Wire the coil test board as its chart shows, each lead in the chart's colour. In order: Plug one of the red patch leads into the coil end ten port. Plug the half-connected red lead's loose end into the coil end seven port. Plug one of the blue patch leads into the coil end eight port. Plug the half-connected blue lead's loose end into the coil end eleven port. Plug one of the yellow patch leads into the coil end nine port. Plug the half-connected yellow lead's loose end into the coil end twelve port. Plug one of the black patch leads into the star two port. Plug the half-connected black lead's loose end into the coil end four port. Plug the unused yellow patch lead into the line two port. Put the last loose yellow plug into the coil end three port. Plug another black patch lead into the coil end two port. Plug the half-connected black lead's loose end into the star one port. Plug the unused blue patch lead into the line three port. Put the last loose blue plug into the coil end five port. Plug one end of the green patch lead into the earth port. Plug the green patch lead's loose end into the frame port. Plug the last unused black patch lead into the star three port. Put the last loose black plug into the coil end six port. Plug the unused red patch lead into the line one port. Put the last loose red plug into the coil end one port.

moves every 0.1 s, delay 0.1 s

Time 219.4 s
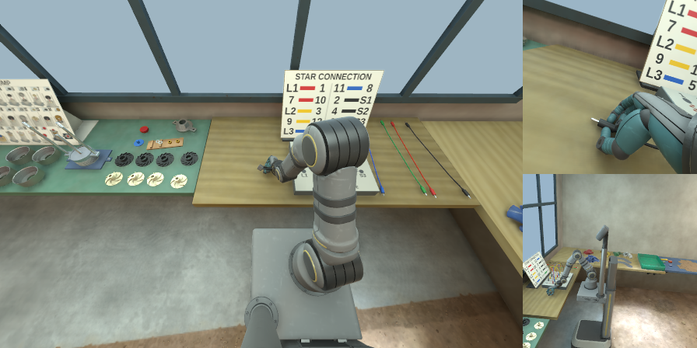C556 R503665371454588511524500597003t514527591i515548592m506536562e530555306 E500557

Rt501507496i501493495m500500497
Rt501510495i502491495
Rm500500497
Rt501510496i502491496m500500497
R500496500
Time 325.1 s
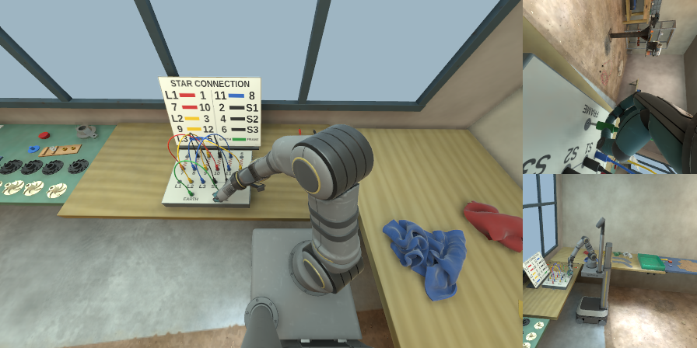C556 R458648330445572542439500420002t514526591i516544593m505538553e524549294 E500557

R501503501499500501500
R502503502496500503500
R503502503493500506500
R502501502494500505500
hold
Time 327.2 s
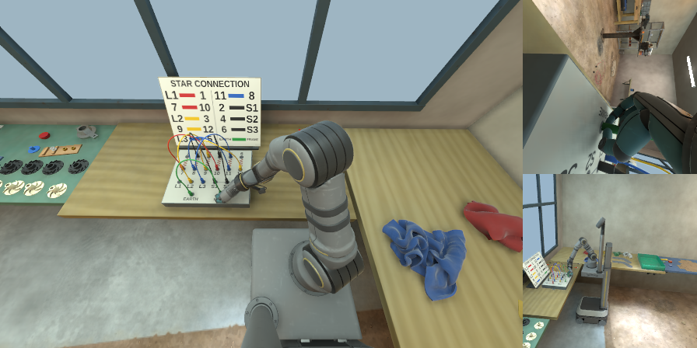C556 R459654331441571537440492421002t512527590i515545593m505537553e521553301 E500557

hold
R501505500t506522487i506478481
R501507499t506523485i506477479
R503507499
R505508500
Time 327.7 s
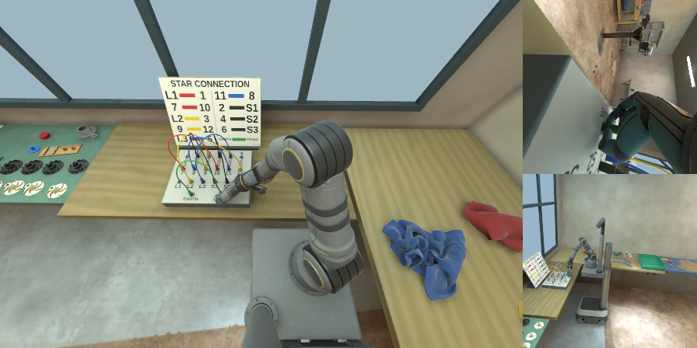C556 R459654330441571538440492421002t512527590i515545593m505538553e521554301 E500557

R505509502
R504510504
R502511504
R499512503
R500512502
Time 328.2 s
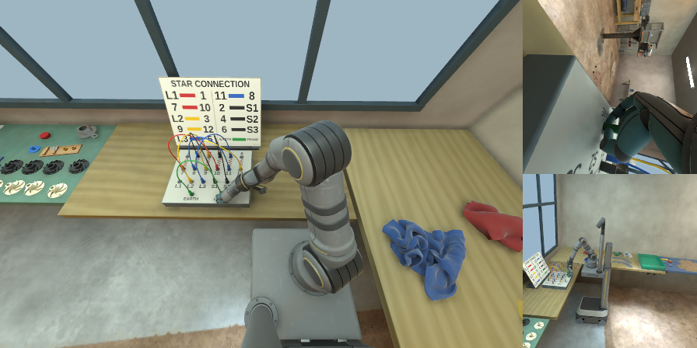C556 R459654331440571537440491420001t511528589i515547593m505538553e521554302 E500557

R501513501
R502513501
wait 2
R502507501
R502501501
R502499501
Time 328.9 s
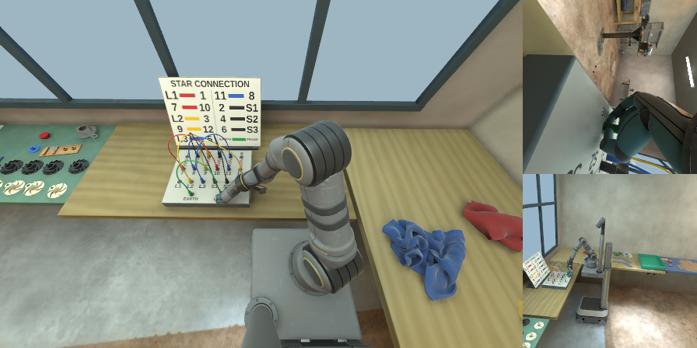C556 R459654331440571537440491421001t511528589i515547593m505538553e521554302 E500557

R502498501
hold
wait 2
R502498501t503513494i503486491
Rt499500500i500499500
R503498500t500499500i500501500
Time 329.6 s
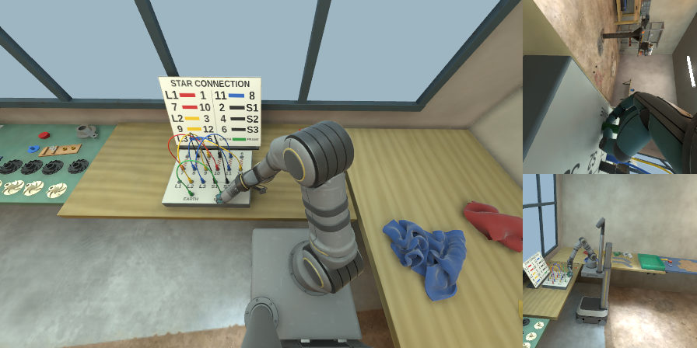C556 R460654330441572537440492421001t512528590i515546594m505537553e522553301 E500557

R503498500t500498500i500502500
R503498500t500498499i500502499
R503497500t500497499i500502499
R503496499t501493500i499510498m500499504
R504495498i499510498m500499506
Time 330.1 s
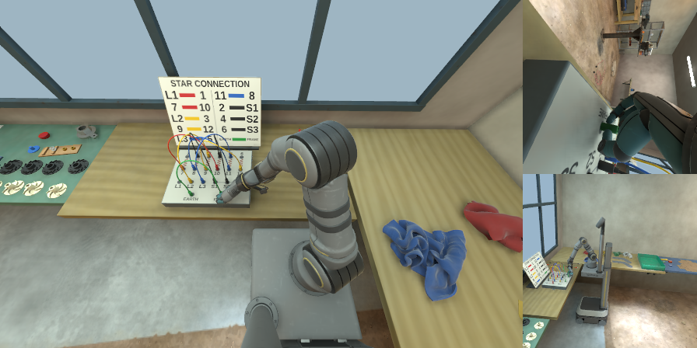C556 R460653330441571538440492421006t511525589i515550593m505537553e522553300 E500557

R508492496t502497501i499507499m500499506
R512489494499500500500m500500505
R519487495497501499500m500500504
R526489496493502497500t501501500
R537494502488504494500
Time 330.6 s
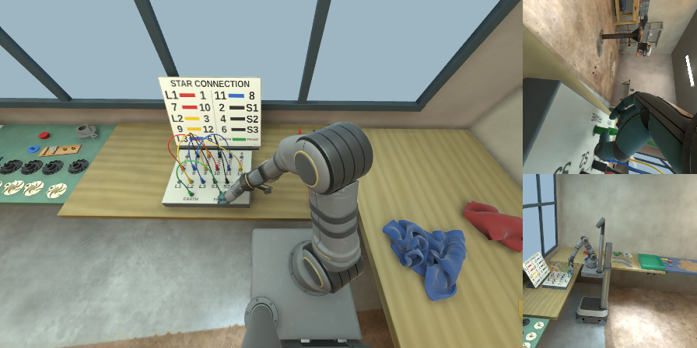C556 R465649328442573537439491421014t513520591i514558592m505536561e525550296 E500557

R547499506483505491500m500500501
R557505510478506487500
R565508511475507484500i500499499
R570511510473507483500
R572512508472507482500
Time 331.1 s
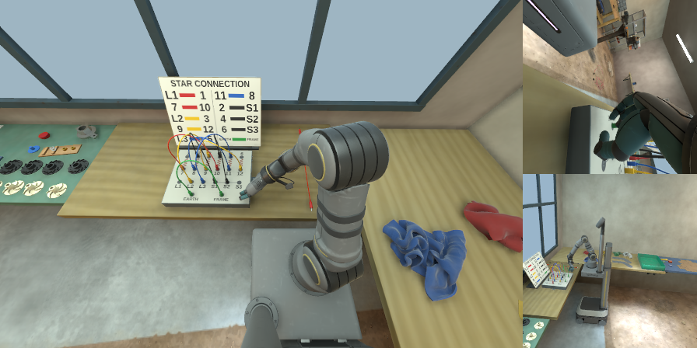C556 R488650331458589518430481431013t514521590i514558592m505536562e530549296 E500557

R573513506472506482500
R573513504472506481500
R573513502473507481500
R573512502474508481500
R574509502474509481500
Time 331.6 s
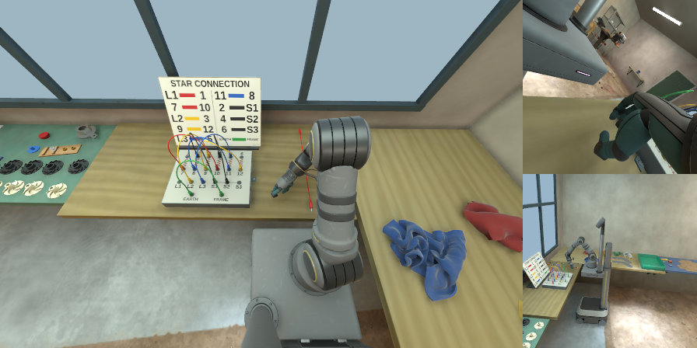C556 R520656332484597482418477448013t514521590i514557591m505536562e533556308 E500557

R574507502474509481500
R573504502474510480500
R572502502475511480500
R568499503477512481500
R562498502479512483500
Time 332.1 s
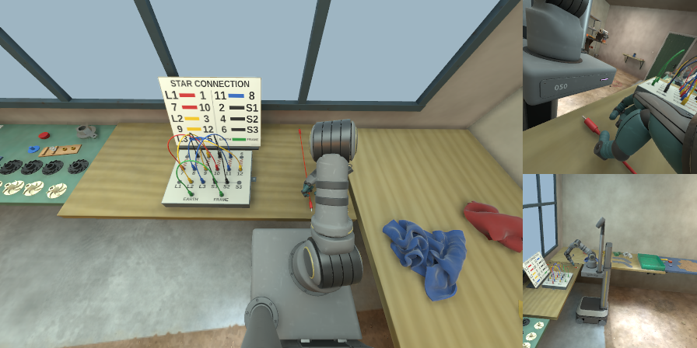C556 R552657332505585448406487469013t514521590i514557591m505536562e538568321 E500557

R550497501483511486500
R539498500487509489500
R525498500492506493500
R515499500495504496500
R507499500
